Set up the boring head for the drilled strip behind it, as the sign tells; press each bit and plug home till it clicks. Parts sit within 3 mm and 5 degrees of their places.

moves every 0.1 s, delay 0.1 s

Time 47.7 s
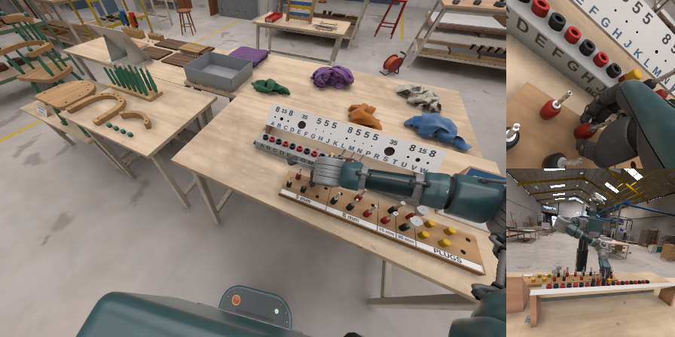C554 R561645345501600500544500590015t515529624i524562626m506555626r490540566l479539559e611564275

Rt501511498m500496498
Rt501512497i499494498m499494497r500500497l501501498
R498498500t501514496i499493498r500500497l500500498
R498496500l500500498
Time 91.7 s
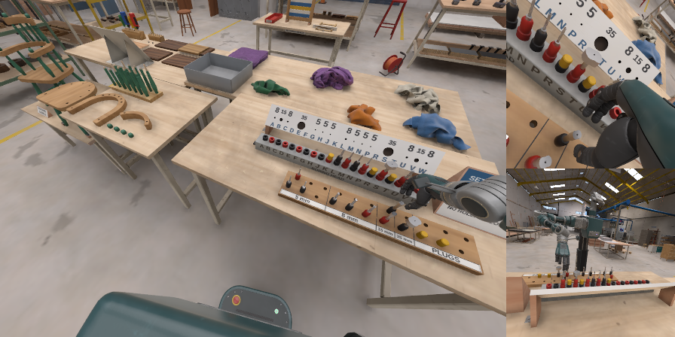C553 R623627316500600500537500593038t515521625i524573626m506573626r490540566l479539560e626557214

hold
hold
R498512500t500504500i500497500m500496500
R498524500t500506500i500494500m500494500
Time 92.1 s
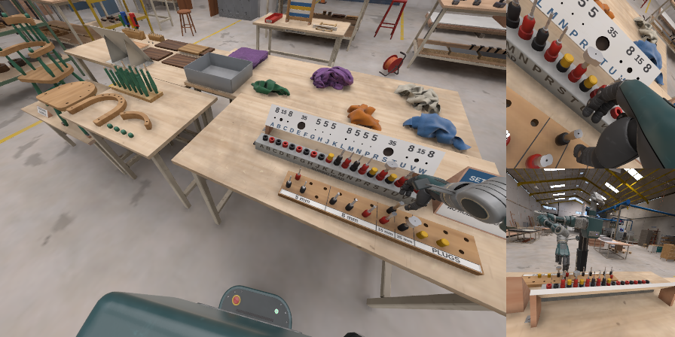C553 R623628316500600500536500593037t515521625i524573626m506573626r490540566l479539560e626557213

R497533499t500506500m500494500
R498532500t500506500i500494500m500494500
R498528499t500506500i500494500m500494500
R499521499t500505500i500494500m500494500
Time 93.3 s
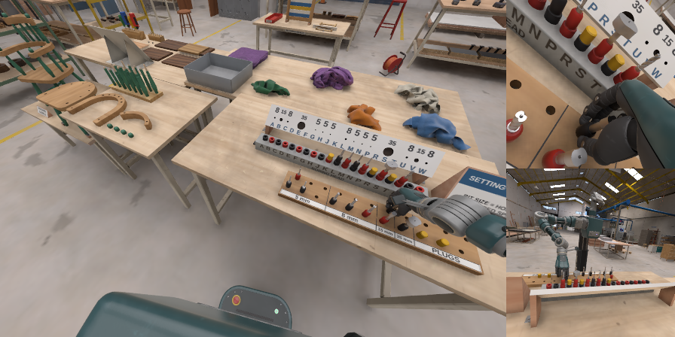C553 R623646316500600499536501593012t515533625i524559626m507559626r490540564l479539558e627560220

Rt502522492i497489496m499489495r500500497
Rt502522492r500500497l500500498
R499499500r500500497l500500498
R499497500l500500498
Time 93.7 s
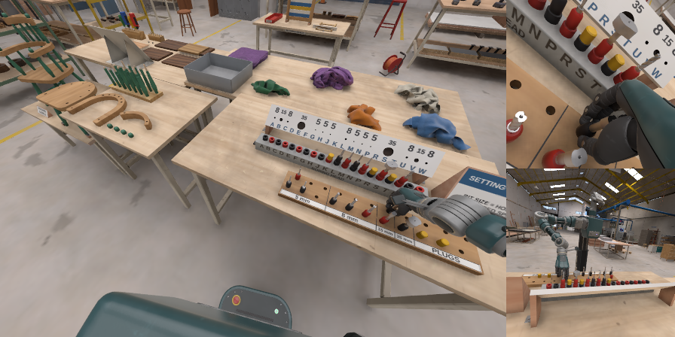C553 R623646316500600499536501593011t515533624i524559625m506559625r490540560l479540555e627560220

R499493500r500501497l500501498
R499488499
R499483499
R501477500r499501499l500501499
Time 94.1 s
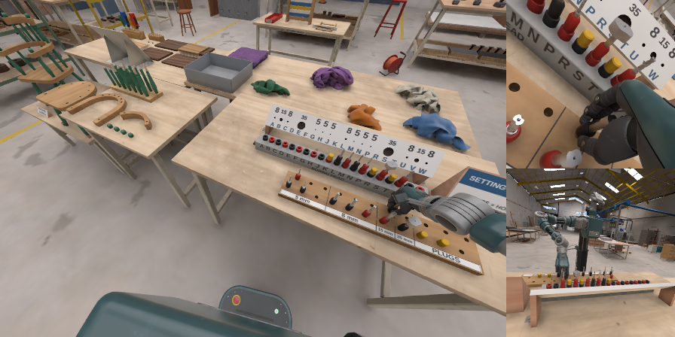C553 R623643316500600499536501593011t515533624i524559625m506559625r490541557l479540552e627560219

R506472500
R519469502500502500500
R531471506500503500500r500501499l500501499
R537479520500504500500e502498515
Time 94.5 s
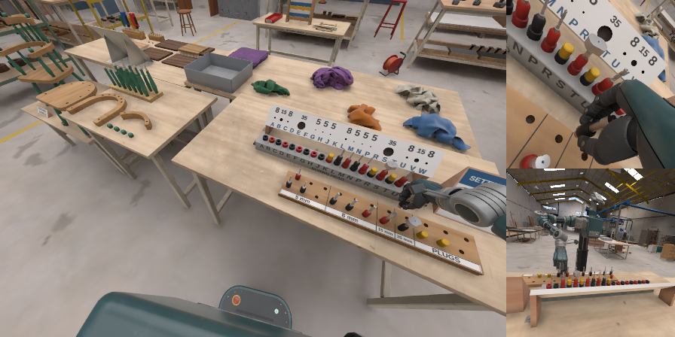C553 R626634316500600499537501593011t515533624i524559625m506559625r490542557l478541552e627558215

R535488534500504500500e503501531
R527496539500504500500e502502540
R519499535501504499500
R511499524501504499500
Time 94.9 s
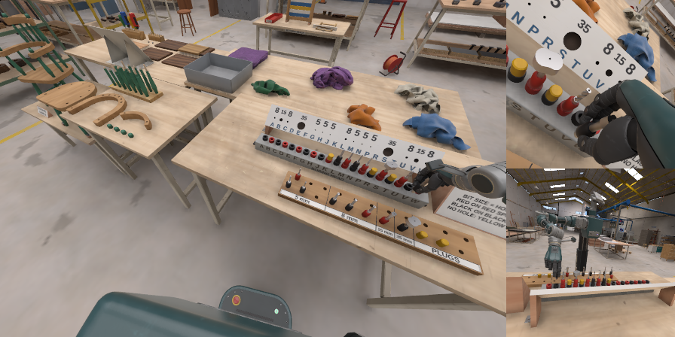C553 R642629329500600499542501591011t515533624i524559625m506559625r490542556l478542551e627558225

R506499515501504500500
R503499506500503500500
hold
hold
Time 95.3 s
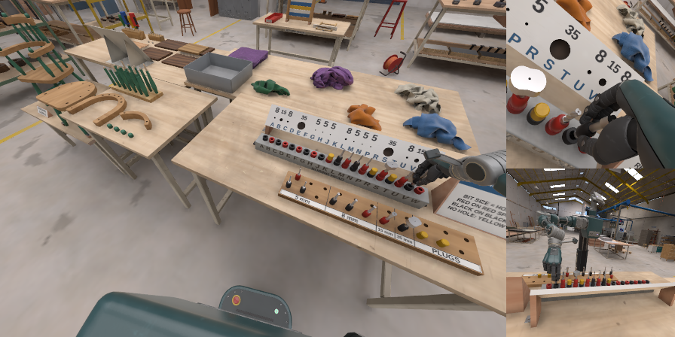C553 R645629335500600499547501588011t515533624i524559625m506559625r490542556l478542551e627559233

R498499500
Rt502525490i498487495m500488494r500501500
R497501499501500499500t502526490i498486495
R497503499t502527489m500487494
R497504498501500499500
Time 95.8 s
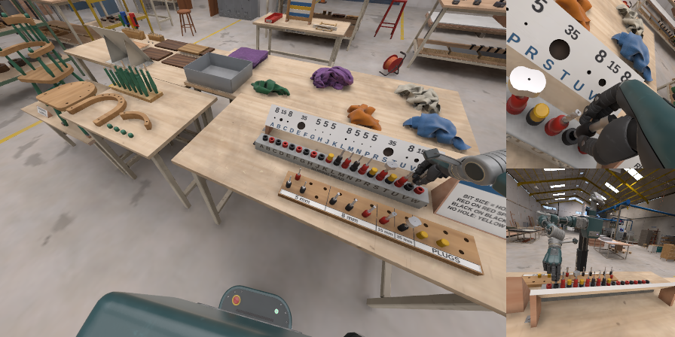C553 R645629335500600500547500588010t514534624i524559625m506559625r490543556l478542551e627559233

R498504499
R498504499
R499505500
R499505499
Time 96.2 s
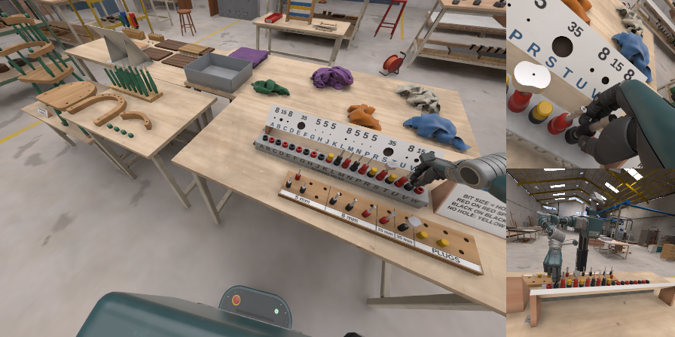C553 R644631335501600501547499588010t514534624i525559625m507559626r490543556l478542551e627559233

R498505499
R498507499
R498508499
R499508499t505527490m498486493
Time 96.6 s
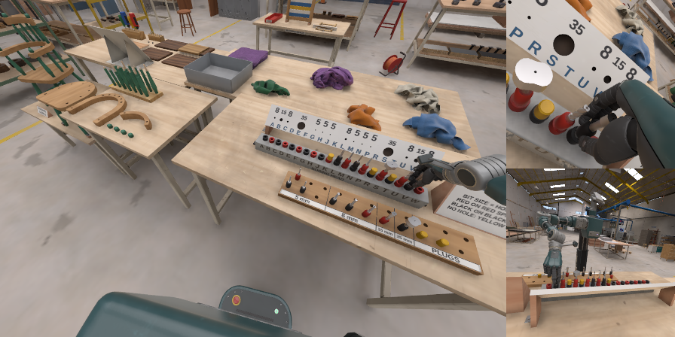C553 R645633336501600501547499588010t513534624i525558625m507559626r490543556l478542551e627560234

R498508499
R499510499
R499512499
R499513499
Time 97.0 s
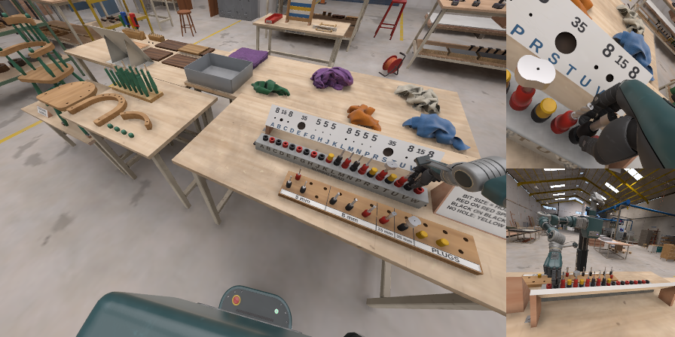C553 R645634336501600501547498588009t513534624i525558625m505558625r490543556l478542551e627561235

R499511499
Rt506527489m501489495
hold
hold
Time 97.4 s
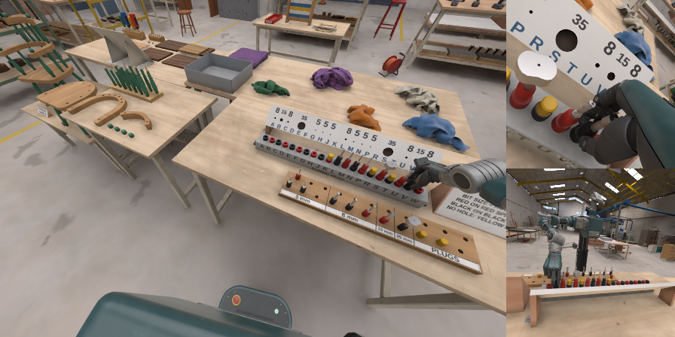C553 R646635336501600502547498588009t513534624i525558625m505558625r490543556l478542551e627561236

R499500501500500500500
R499500500499500500500
Rt505527489m500488494
R498501500
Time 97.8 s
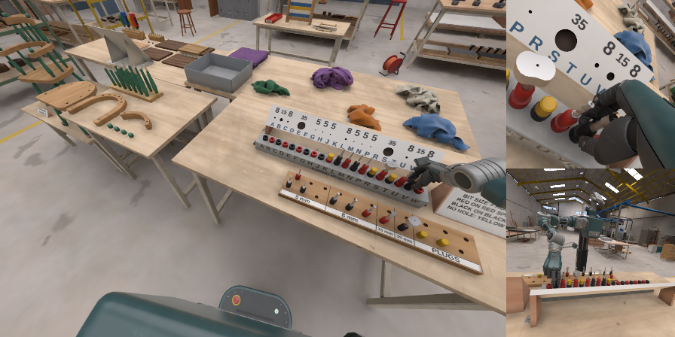C553 R645635336501600501547498588009t513534624i525558625m506558625r490543556l478542551e627561235

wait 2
R498500500t503519494i498492497m500492496
R498498500t501504499i499498499m500498499
R498497500t500499500i500501500m500501500
Rt500499500i500501500m500501500
R498496499t500499500i500502500m500502500
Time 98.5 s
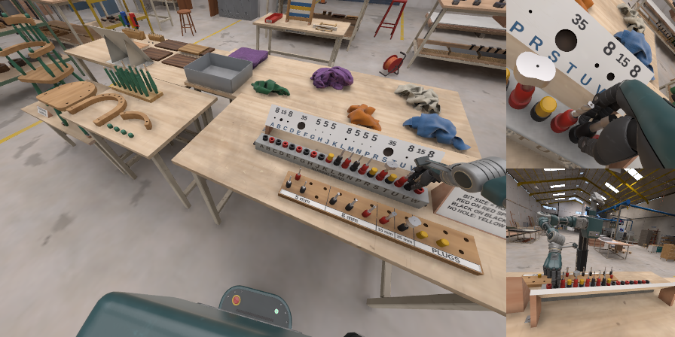C553 R645635336501600501547499588011t513532625i525559625m506558625r490543556l478542551e627561234

R498493499t500499500i500503500m500503500
R498487499t501495500i500507500m500507500r500499502l500499501
R498480499t502488499i499511500m500513499r500500504l501498505
R498470498500496500500t502490499i499510500m500511500r500498506l500499503
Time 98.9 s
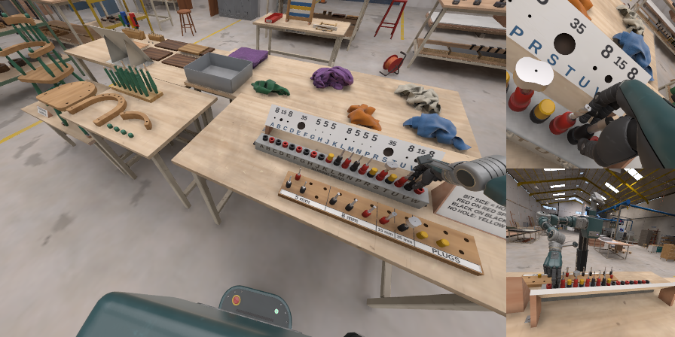C553 R645632335501600501547498588019t513529625i525563625m506563625r490543556l478542551e627560233

R496462497499493500500t501495500m501506500r500499503l501498506
R487459492499491500500r500497504
R475462487500490501500r500498503
R462480480500490501500r500499503l500500502
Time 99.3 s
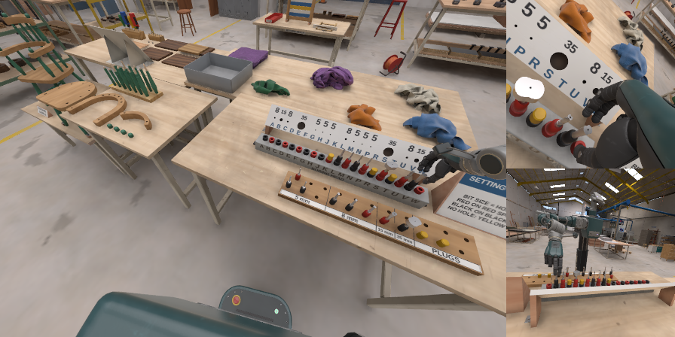C553 R643619334501600500540499592038t515520625i524573625m506573625r490541562l479539557e627557229

R454501476500491500500r500500502
R450516474499491500500
R450519475499490500500r500501501
R451521475499490500500
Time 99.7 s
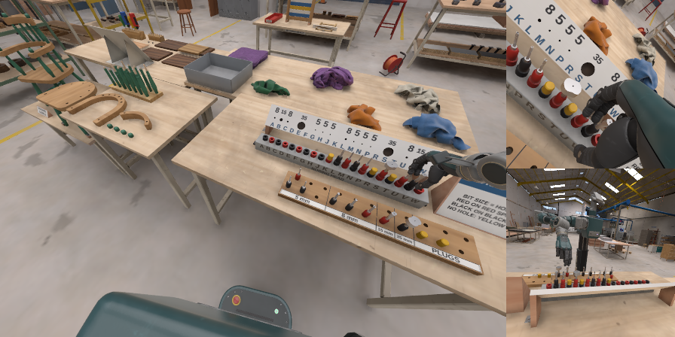C553 R626616326501600501527499596037t515521625i524573625m507573625r490540565l478539559e627556220

R452520475500490501500
R457518478500491501500
R465515482500491501500
R475512488499491500500
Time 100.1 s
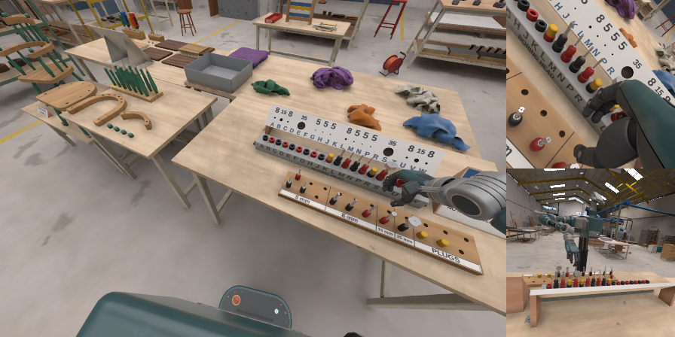C553 R609623317500600500515500599037t515521625i524573625m507573625r490540566l479539559e626557214

R485508492499491500500
R492504496500494500500
hold
hold
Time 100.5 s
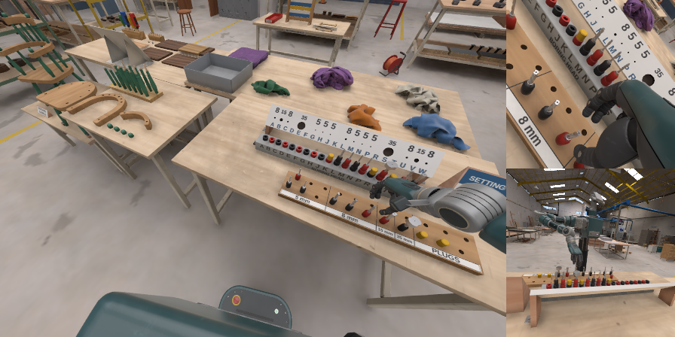C553 R600628313500600500502500600037t515521625i524573625m507573625r490540566l479539559e626557213

hold
R499512500t500506500i500495500m500495500
R498524500
R498532500t500506500i499495500m500495500
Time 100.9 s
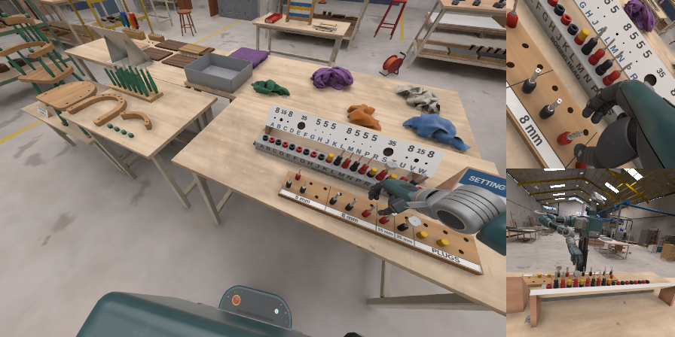C553 R600631313500600500502500600032t515523625i524570625m507570625r490540566l479539559e626557214

R498532500t500505500i499494500m500495500
R499528500t500505500i500495500m500495500
R498522499t500505500i500495500m500495500
R499513499500500500500t500505500i500494500m500495500
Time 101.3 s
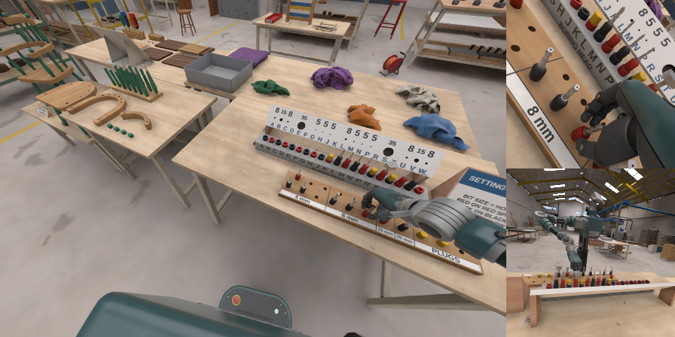C553 R600643313500600500502500600020t515529625i524564626m507564625r490540566l479539559e627560218

R498507500t500500499i500495500m500495500
Ri500494500m500495500
R499501499t500506498i500498499m500499499
Rt501516496i499496498m499496498r500500498l500500498
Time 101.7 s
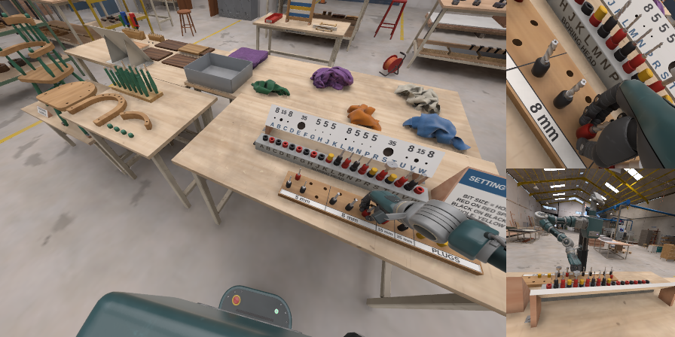C553 R600646313499600500502500600015t515529624i524559626m507560626r490540566l479539559e627561220

Rt502523494i498493497m499494497r500500497l501500497
Ri498492497m499492497
R499500500t502520493i498490496m500491495r500500497l501501497
Rt502521492i498489496m500490495r500500497
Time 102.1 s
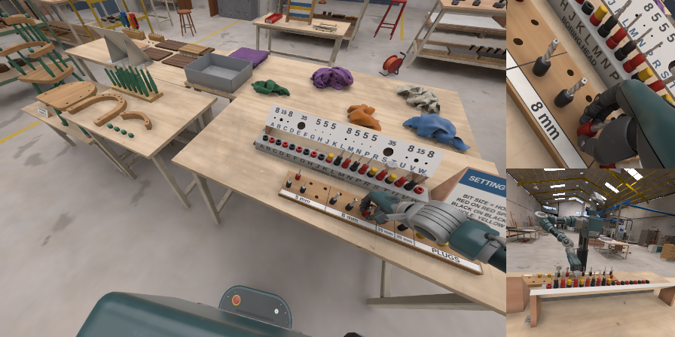C553 R600646313499600500502500600011t515534624i524559625m506560625r490540563l479539557e627561220

Rl500500498
Rr500500497l500500498
R499497500l500500498
R499493500
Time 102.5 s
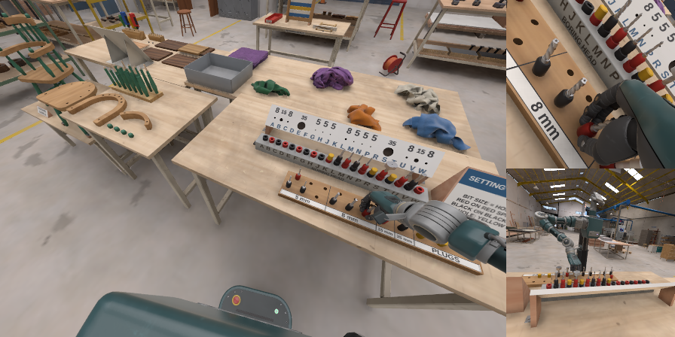C553 R600646313499600500502500600011t515533624i524559625m506560625r490540560l479540554e627561220

R499488500r500501498l500501498
R499483500
R501478501
R505474502r499501499l500501499
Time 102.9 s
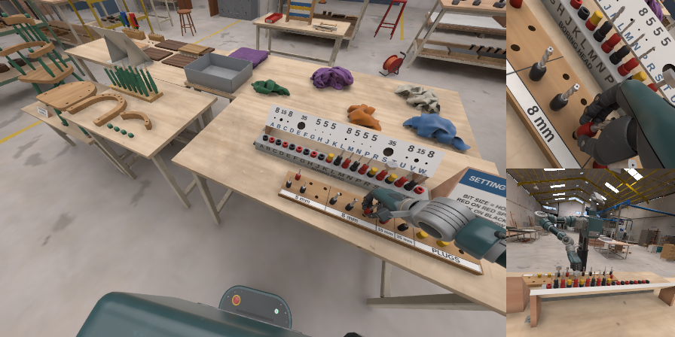C553 R600641313499600500502500600011t515534624i524559625m506560625r491541557l479541552e627560218

R517471505500503500500
R528470510500506500500
R538472514500508500500r500501499
R543475515500508500500
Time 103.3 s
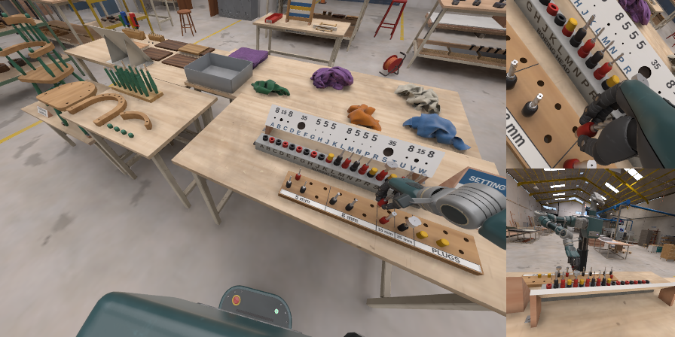C553 R609630316499600500507500600011t515534624i524559625m506560625r490542557l478542551e627558215

R545477516500508500500
R545477516500509500500
R545476516500509499500e502497512
R545476516500508499500e502496515
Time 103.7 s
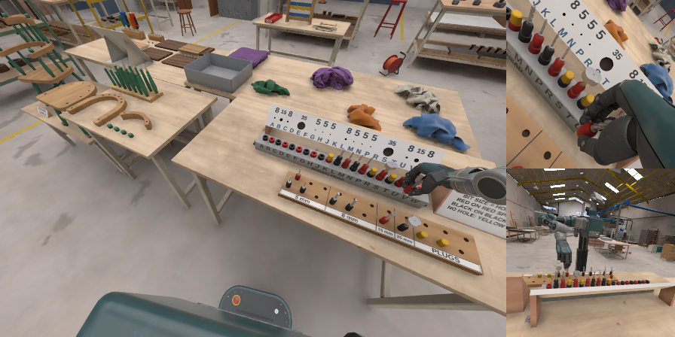C553 R625622322499600500518500598011t515534624i524559625m506560625r490542556l478542551e627557217

R545477517500508500500e502496518
R544482516500508500500e502499521
R537500514500509499500e500501520
R528521509500509499500
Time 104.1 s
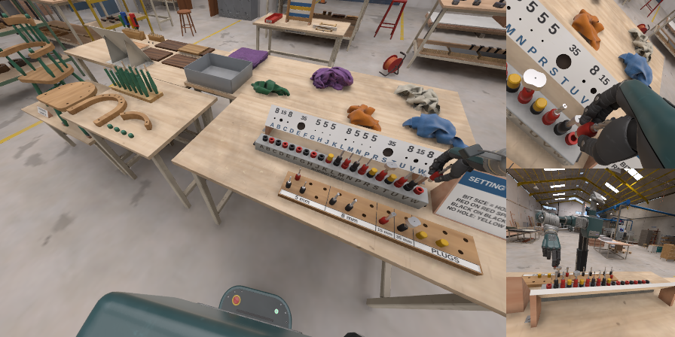C553 R647613330499600499530501595011t515534624i524559625m506560625r490542556l478542551e627556224

R514533505500508499500
R504534501501508499500
R498526499501508499500
R497517499501508500500
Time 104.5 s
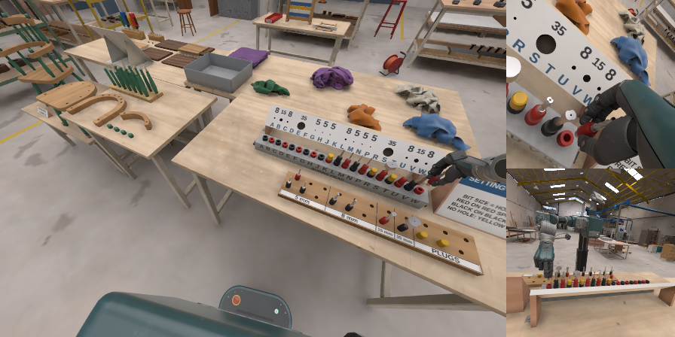C553 R652626332500600500541500591011t515534624i524559625m506560625r490542556l478542551e627558230

hold
R498502499
hold
hold
hold
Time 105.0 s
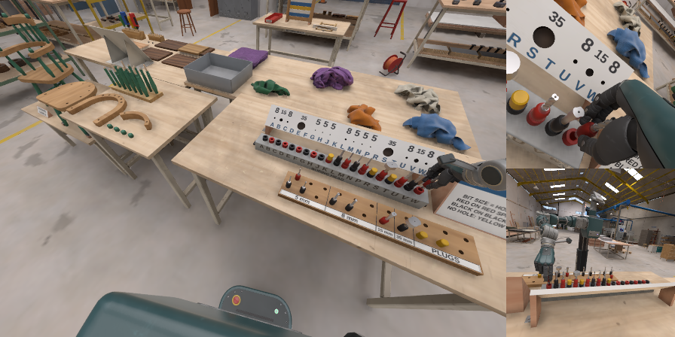C553 R652629332500600500546500589011t515534624i524559625m506560625r490542556l478542551e627559230

hold
R498499499500500499500t503524491i498487495m499488495r500501500
R496501499500501498500t503525490i497486495m499487494
R495502498500501498500
R496503498500500498500t503525490
